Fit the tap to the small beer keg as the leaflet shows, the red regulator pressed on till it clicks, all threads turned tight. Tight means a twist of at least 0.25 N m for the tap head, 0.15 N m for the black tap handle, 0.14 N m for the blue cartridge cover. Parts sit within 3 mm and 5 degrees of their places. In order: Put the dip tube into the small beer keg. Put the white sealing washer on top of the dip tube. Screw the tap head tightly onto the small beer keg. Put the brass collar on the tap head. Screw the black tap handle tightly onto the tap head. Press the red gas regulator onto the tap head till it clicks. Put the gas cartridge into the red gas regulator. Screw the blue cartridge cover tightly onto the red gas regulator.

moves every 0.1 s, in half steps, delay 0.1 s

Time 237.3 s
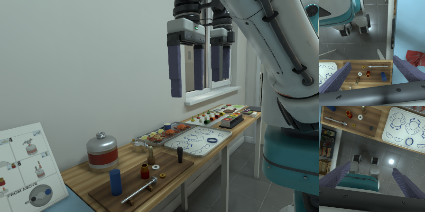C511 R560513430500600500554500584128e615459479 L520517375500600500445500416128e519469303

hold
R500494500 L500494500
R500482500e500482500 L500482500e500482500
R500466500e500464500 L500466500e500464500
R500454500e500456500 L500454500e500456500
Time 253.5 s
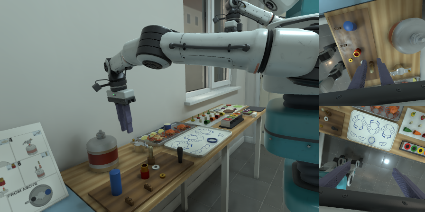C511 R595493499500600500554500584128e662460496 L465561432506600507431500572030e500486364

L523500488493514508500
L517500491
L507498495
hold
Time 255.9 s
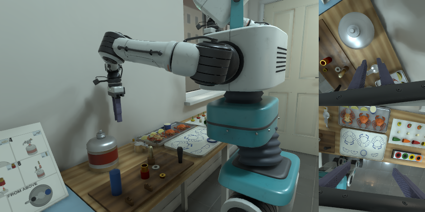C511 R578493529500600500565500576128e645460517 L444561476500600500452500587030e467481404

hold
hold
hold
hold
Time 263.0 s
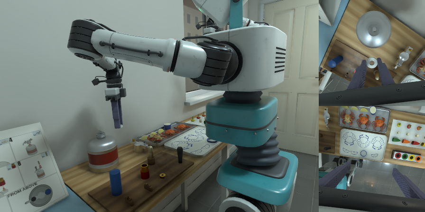C511 R578492529500600500565500576128e644460518 L449560448501600500499500600032e457479375

L426482518501480503500
L438486516501488503500
L455490511501494503500
L470494508
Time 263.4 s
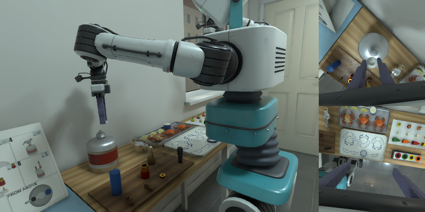C511 R578492529500600500565500576128e644460518 L432555452500600500483500599032e457480382

L484496505500498500500
hold
hold
hold
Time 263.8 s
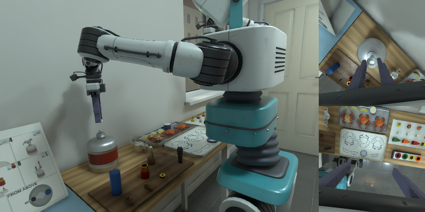C511 R578492529500600500565500576128e644460518 L428555454500600500481500598032e458481385

L498514499e502496501
L498530499e499506502
L500534500
L500532500
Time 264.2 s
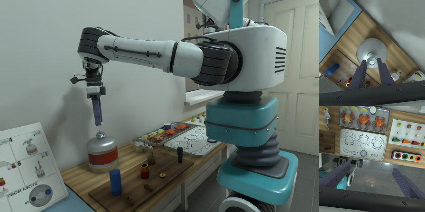C511 R578492529500600500565500576128e644460518 L428559453500600500481500598032e458481385

L500526500499500502500
L500522500
L500520500
L500518500
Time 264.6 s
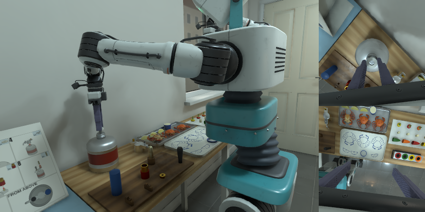C511 R578492529500600500565500576128e644460518 L428564453500600499481500598032e457484386

L500516500
L500514500
L500508500
hold
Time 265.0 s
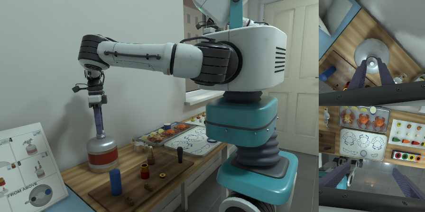C511 R578492529500600500565500576128e644460518 L428568453500600499481501598032e457486386

hold
L500502500500500500518
hold
hold
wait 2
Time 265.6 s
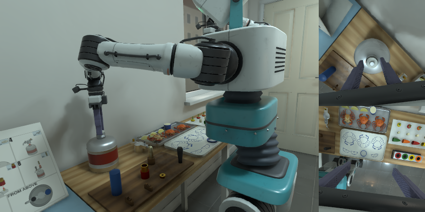C511 R578492529500600500565500576128e644460518 L428568453500600500481500598050e457486386

hold
L500486500
L501466503500502500500
L516456516500508500522
L541460537500516500500
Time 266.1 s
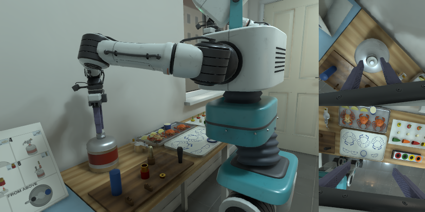C511 R578492529500600500565500576128e644460518 L428565454500600500482500598050e457485386

L558482556500522500500
L566516562500526500500
L566542562501528498500
L562554557501530498500
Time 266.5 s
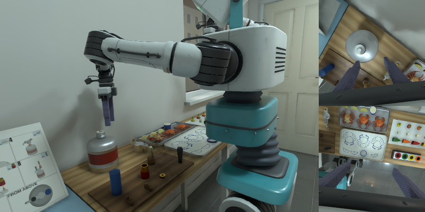C511 R578492529500600500565500576128e644460518 L440561464499600500498500600072e460483393

L558560556500528500500
L558564556502528501500
L556562552503528499500
L550556546501524498500
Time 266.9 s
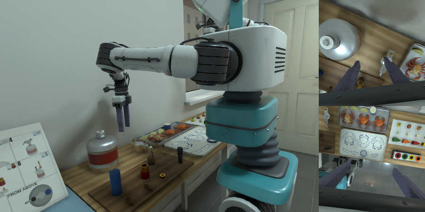C511 R578492529500600500565500576128e644460518 L453574477500600500520500598072e464490404

L544548541500520500500
L535540536502516501500
L527530526502510501500
L520522518
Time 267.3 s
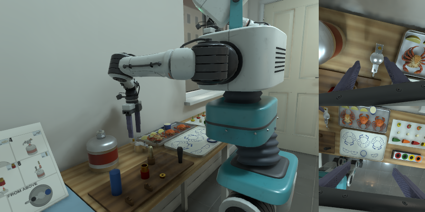C511 R578492529500600500565500576128e644460518 L463585486500600500536500593072e469497414

L512514511
hold
hold
hold
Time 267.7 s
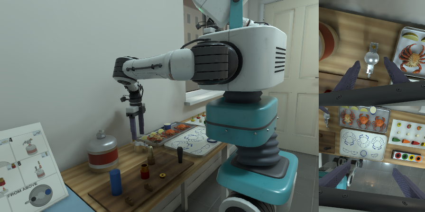C511 R578492529500600500565500576128e644460518 L466589489500600500537500593072e472500417

hold
L500518500
L500536500
L500542500498502499500
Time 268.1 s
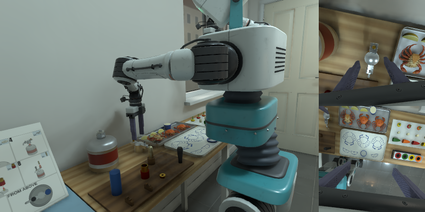C511 R578492529500600500565500576128e644460518 L466590489500600501537499593072e472500417

L499540502
L502538501
L500536500
L500528500
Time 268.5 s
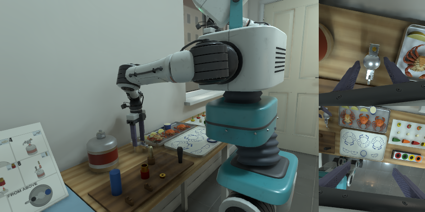C511 R578492529500600500565500576128e644460518 L466599489501600500538500593072e474506419

L500520500
L500510500
L500504500
hold
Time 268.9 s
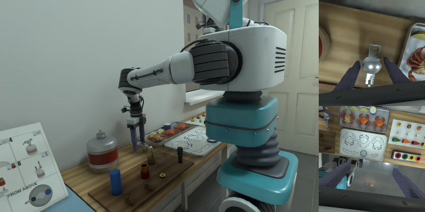C511 R578492529500600500565500576128e644460518 L466604489501600500538500593072e475509419

L500500500500500500460
L500500500500500500460
L500500500500500500460
hold
L500500500500500500460
L500500500500500500490
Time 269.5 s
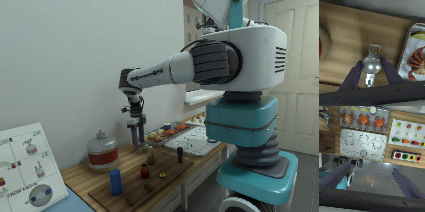C511 R578492529500600500565500576128e644460518 L466604489500600500538500593053e475509420

L500500500500500500490
L500500500500500500490
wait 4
L500476500
L500450500500496500500e489458491
L497426498500474500500e484446487
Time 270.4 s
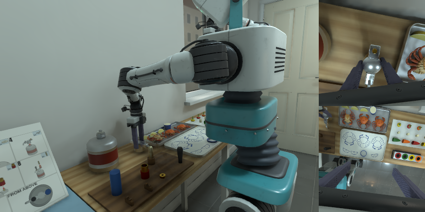C511 R578493529500600500565500576128e644460518 L466601489500600500537500593053e474508419

L491414491500450500500e480442482
L483416486500424500500
L476426477500404500500
L471436470500396500500
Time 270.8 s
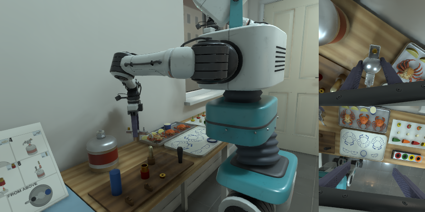C511 R578492529500600500565500576128e644459518 L464583486500600500492499600053e470496415

L464438466498394499500
L461442462498394499500
L458446460500396500500
L454448458500396500500
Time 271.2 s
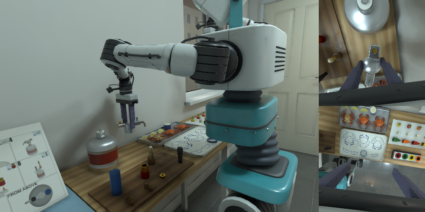C511 R578493529500600500565500576128e644460518 L455570479500600500422500563053e466486407

L452446455498402499500
L447444447498438499500
L440442443500476500500
L439452441
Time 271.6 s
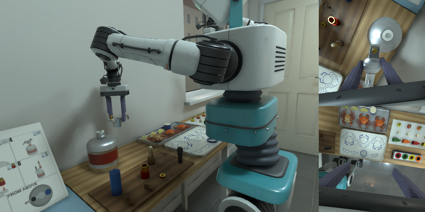C511 R578493529500600500565500576128e644460518 L444558468500600500400500510053e463478398

L440466443
L448486450e493494467
L458500460e495498476
L471510474
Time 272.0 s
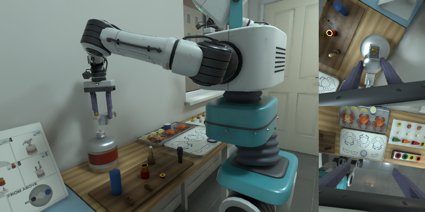C511 R578493529500600500565500576128e644460518 L431553456500600500400500509053e460476388

L484514484
L493510492
hold
hold
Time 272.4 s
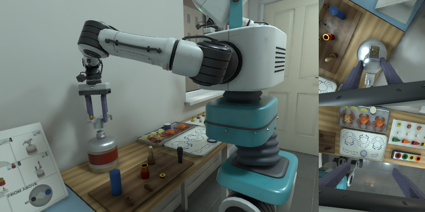C511 R578492529500600500565500576128e644460518 L428555453500600500400500509053e459477385

hold
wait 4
L502512501
L501524503
L500528500
